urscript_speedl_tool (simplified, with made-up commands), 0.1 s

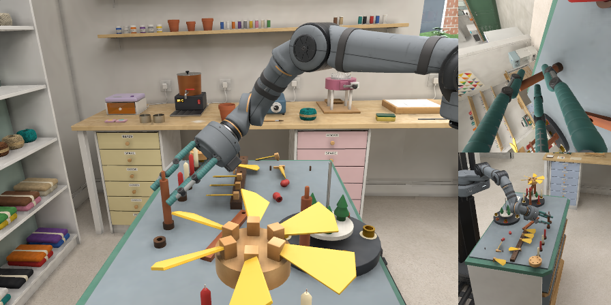R -155 343 703, -70 53 -48, 9 73 67, 46. Base. Camera 1256, -1 33 94, 100 4 0

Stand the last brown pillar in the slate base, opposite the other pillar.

speedl(in_tool([-0.003, 0.002, 0.011, 0.00, 0.00, 0.00]), a=5)
rq_move(163)
set_base([0.000, 0.000, 0.00])
